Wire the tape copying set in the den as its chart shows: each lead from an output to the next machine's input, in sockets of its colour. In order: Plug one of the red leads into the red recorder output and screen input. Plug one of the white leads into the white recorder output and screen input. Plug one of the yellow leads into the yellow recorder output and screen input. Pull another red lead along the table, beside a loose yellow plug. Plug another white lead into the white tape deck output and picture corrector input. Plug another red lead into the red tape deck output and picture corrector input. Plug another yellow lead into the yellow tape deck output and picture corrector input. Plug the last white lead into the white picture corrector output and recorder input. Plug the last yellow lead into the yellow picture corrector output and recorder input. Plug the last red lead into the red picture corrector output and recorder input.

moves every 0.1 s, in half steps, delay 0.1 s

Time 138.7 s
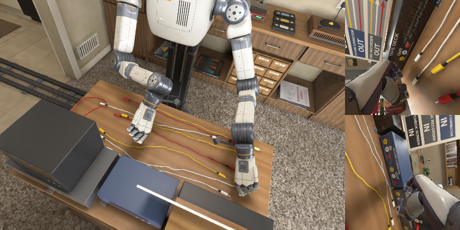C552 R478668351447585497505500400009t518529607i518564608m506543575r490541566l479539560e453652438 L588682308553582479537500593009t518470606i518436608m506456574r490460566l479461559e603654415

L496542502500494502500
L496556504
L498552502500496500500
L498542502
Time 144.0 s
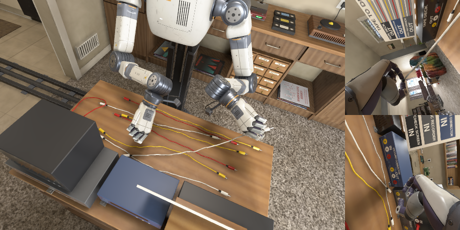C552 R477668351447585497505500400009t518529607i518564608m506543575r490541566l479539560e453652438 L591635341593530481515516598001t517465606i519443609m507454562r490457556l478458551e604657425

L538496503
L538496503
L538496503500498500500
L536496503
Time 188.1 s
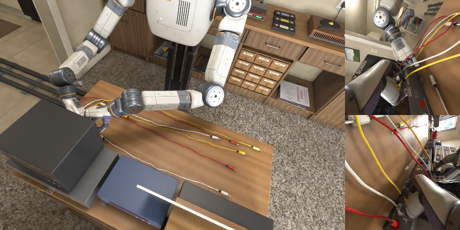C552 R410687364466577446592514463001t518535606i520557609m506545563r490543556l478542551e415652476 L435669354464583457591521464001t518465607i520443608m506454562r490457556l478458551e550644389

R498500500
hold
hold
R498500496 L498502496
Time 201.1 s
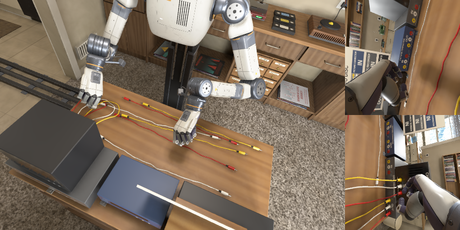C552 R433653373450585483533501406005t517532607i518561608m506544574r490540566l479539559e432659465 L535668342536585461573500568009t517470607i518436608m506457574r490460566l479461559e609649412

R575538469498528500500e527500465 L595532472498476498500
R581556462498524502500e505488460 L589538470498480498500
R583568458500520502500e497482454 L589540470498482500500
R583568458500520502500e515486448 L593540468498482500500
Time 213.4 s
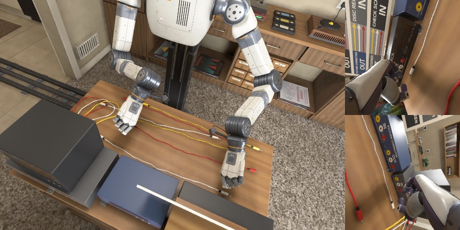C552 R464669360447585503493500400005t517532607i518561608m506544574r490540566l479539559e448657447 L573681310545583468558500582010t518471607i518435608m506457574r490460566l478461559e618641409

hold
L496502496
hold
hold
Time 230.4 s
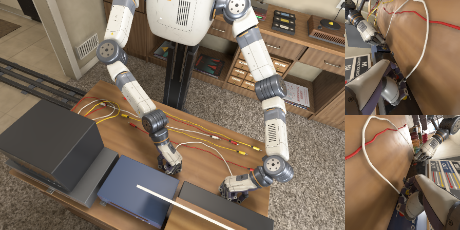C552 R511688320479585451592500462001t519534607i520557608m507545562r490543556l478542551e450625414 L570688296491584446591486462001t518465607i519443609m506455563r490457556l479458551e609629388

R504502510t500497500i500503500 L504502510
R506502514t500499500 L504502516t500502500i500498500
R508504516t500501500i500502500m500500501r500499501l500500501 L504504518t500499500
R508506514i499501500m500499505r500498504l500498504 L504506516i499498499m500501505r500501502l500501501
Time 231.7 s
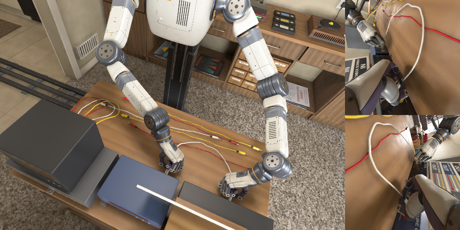C552 R513689324479585451592501462003t518534607i518560608m507544574r490541566l478540559e449627415 L572689300491584446592486462003t518466607i518439608m506457574r490460565l478461559e613630391

Ri501494500 Lt500496500i500505500
Ri500494500 Li501505500
Rt500496499i500497499 Li501505500
Rt500504496i501494496m500500499r500500498l500501499 Lt500503499i500501499
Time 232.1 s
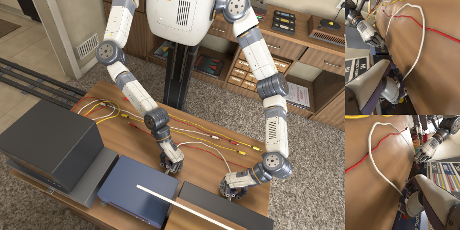C552 R513689324479585451592501462000t518536607i519554609m507544574r491540566l479539560e449627415 L572689300491584446592486462000t518463607i519445609m506457574r490460566l478461559e613630391

Rt501511493i502489492m500500497r500500497l500500497 Lt501495496i501507495m500500499r500500499l501500499
Rt502516492i503487491 Lt502487492i503513491m500500497r500500497l501500497
Rt502512494i502489494m500500497r500500497l501500497 Lt502483490i503516490
Rt500507497i500494497m500500497r499500497l501501497 Li503515491m500500497r500500497
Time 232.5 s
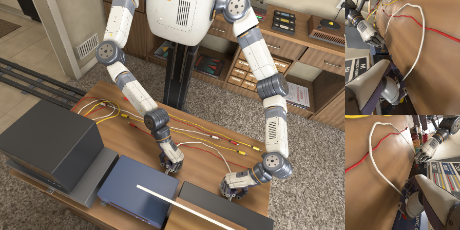C552 R513689324479585451592501462000t518538605i520552606m507544571r491540563l479539557e449627415 L572689300491584446592486462000t518462605i519447607m507457571r490460564l479461557e613630391

Rt501506497m500500497 Lm500500497r500500497l501499498
Rm500500497r500500497l500500498 Lm500500497l501499498
Rt501507497m500500497l500500498 Lt502484491m500500497r500500497l500499498
Rm500500497r500501497l500500498 Lm500500497r500500497l500500498
R498500498 L498498498
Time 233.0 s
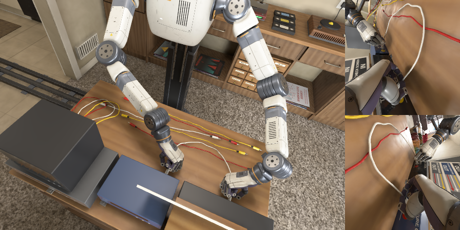C552 R513689324479585451592501462000t518538605i519552607m507544567r490540560l479540554e449627415 L572689300491584446592486462000t518462605i519448607m507457568r491460561l479460555e613630391

R496500492m500500497r500501498l500501498 L496498494i503515490m500500497r499499497l500499498
R496500488 L494498490
R494500486t501509496i502491496m500501498r500501498 L492500486
R492502484500500500500t501510495i502490495l500501499 L492500486m500499498r500499499l500499499
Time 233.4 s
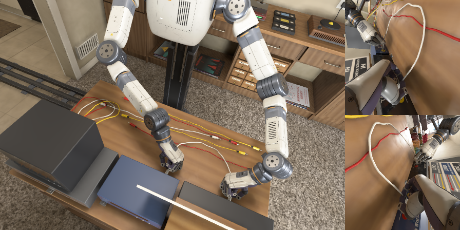C552 R513689323479585451592500462000t518538605i519552607m507544563r491541557l479541551e450627415 L571689299491584446591486462000t518462605i519447607m507457564r490459557l479459552e611630390

R490502484t501512494i502489493r499501499 L492500484
R488502484t502514493i503487492r499501499 L492500484
R488502484t502515492i503486491 Lm500499500r500499499
Rt502516491
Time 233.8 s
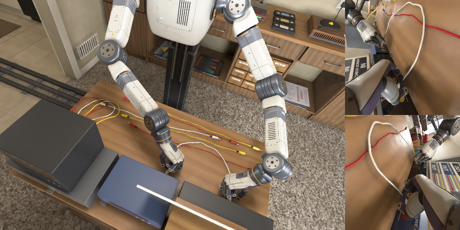C552 R513689323480585451593500462000t518538605i520551607m507545563r490542556l478542551e451626415 L571689298491584446591486462000t518462605i519448607m507456563r490458557l478458551e610630389

Ri503486491
hold
hold
R490502486 L494500488
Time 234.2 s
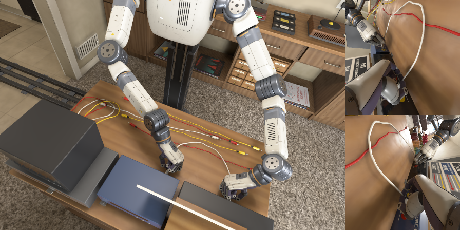C552 R513689322480585451593500462000t519538604i519551606m507545563r490543556l478542551e451626415 L571689298491584446591485462000t518462605i519448607m507455563r490458556l478458551e610630389

L494500486
hold
L494502488
hold
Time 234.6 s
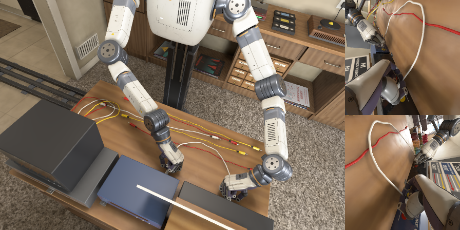C552 R513689322480585451593500462000t519538604i519551606m507545563r490543556l478542551e451627415 L571689298491584446591485462000t518462605i519448607m507455563r490458556l478458551e610630389

hold
R494500494 L496500494
R496500500 L498500498
R498502504 L500500502
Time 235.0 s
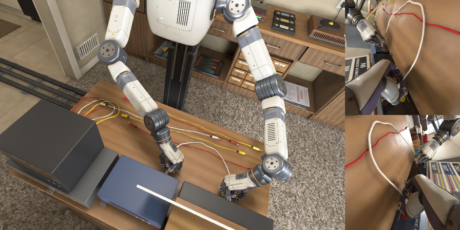C552 R513689323479584451593500462000t519538604i519551606m507545563r490543556l478542551e450627415 L570689298491584446591485462000t518462605i519448607m507455563r490458556l478458551e610630389

R498502506 L500500504
L500500504
R500500504t501513493i503488492
Rt501511495i502490494r500501500
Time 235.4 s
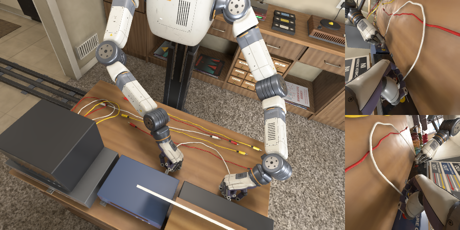C552 R513689324479585451592500462000t519540605i520550606m507545563r490543556l478542551e449627415 L570689298491584446592486462000t518462606i519448607m507455563r490458556l478458551e611630390

Rt500510495
Rt500506498i501494497
hold
hold
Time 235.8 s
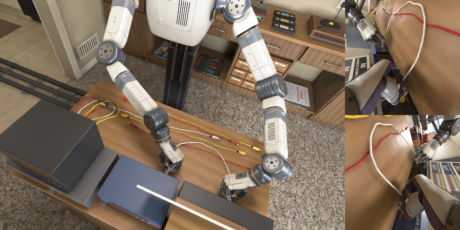C552 R513689324479585451592500462000t519539606i519551607m507545563r490543556l478542551e449627415 L570689298491584446592486462000t518462606i519447607m507455563r490458556l478458551e611630390

R504498500
Ri501493496
hold
hold
Rt500509496
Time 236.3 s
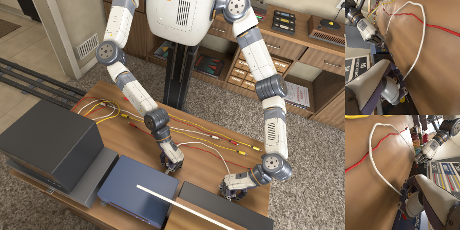C552 R513689324479585451592500462000t519539606i524550607m507545563r490543556l478542551e449627415 L570689298491584446592486462000t518462606i519447607m507455563r490458556l478458551e611630390

Rt500508496
hold
hold
R500500504 L502500504
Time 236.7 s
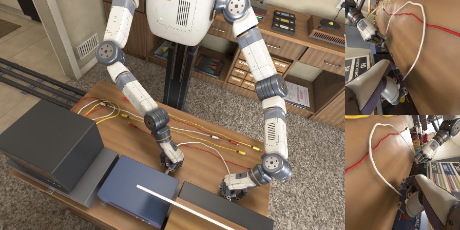C552 R513689324479585451592500462000t519539606i524549607m507545563r490543556l478542551e449627415 L570689298491584446592486462000t518462606i519447607m507455563r490458556l478458551e611630390

R502500504
R502500504
R504498504t500510495i497493495
Rt500511494i497492494
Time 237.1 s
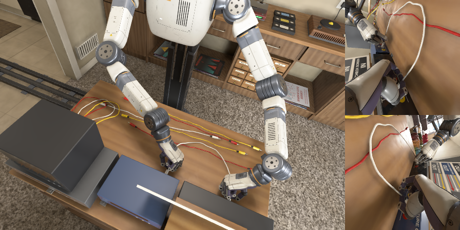C552 R513689324479585451592500462000t519539606i524549607m507545563r490543556l478542551e449628415 L570689298491584446592486462000t518462606i519447607m507455563r490458556l478458551e611630390

Rt501513493i499490493
Rt501514492i502487491
Rt501516490i503486489
Ri504485489
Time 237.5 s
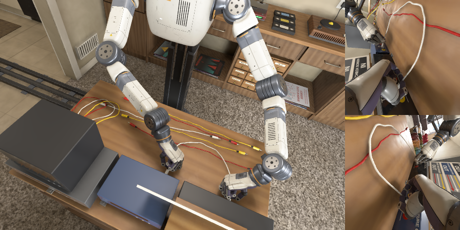C552 R513689324479585451592500462000t519540606i519550607m507545563r490543556l478542551e449628416 L571689298491584446592486462000t518462606i519447608m507455563r490458556l478458551e611630390

Rt501514491i503487490m500500501r500499501l500500501 L502500502t502485492i503514491r500499500
R500498500t500506496i501496496m500499505r500499502l501498502 L500500500t501493496i501505496m500501505r500501504l501501503
R500498498t499496500i499507499m500499510r500499505l501498505 L500500498t500502500i499495499m500501510r500502508l501503505
Rt499493501i499511501m499500507r500498506l501498507 Lt500505501i499492500m500501506l500502504
Rt499492501i499511501m500500503r500499504l500499506 Lt500506501i499492500m500500503r500501503
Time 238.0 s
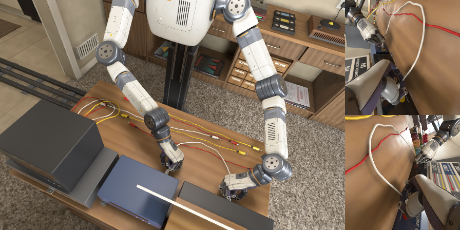C552 R513689324479585451592500462000t518539605i519552607m507544567r490542558l479540553e449627415 L571689298491584446592486462000t517462606i519446607m507456567r490459560l479460554e611630390

Rt500494501i499507501m500500502 Lt500505501m499500502r500500502l500500502
Rt500498500i500502500m500500503r500500502l500500502 Lt500502500i500498500m499501503r500500502
Ri500499500 Lm500500502
Rt500501500r500500502 Lt500499500i500501500m500500502r500500502l500500502
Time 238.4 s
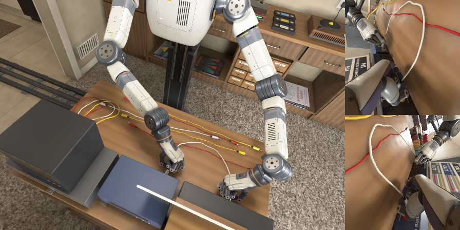C552 R513689324479585451592500462006t517532606i518562608m506544573r490541564l478539559e449627415 L571689298491584446592486462005t517468606i518438607m506457573r490460565l479461557e611630390

R498502500m500500501r500500502
hold
Ll501500501
R498500500r500499501
hold
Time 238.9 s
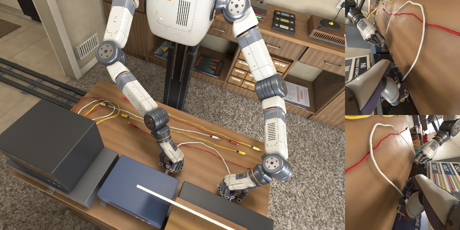C552 R513689324479585451592500462005t518532606i518562608m506544574r490541565l478539559e449627415 L571689298491584446592486462004t517467607i518439608m506457574r490460566l478461559e611630390

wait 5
R500500498
hold
R500500498
R500500498
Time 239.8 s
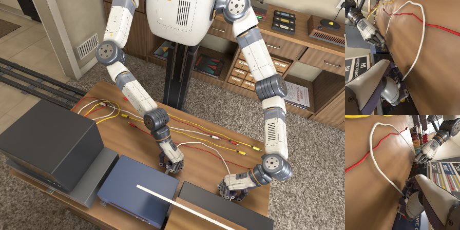C552 R513689324479585451592500462005t517533606i518562608m506544574r490540566l478539559e449627415 L571689298491584446592486462004t517467607i518439608m506457574r490460566l479461559e611630390

hold
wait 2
Rt500504500i500495500
hold
Rt500504500i500495500
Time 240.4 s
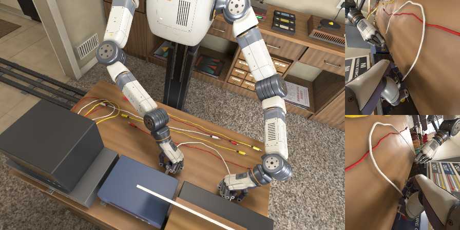C552 R513689323479585451592500462002t517534606i518559608m506544574r490540566l478539559e449627415 L571689298491584446592486462004t517467607i518439608m506457574r490460566l479461559e611630390

Ri501495500
Ri501495500
Rt500497500i500497500
Rt501504497i501494496m500500499r500500499l501500499
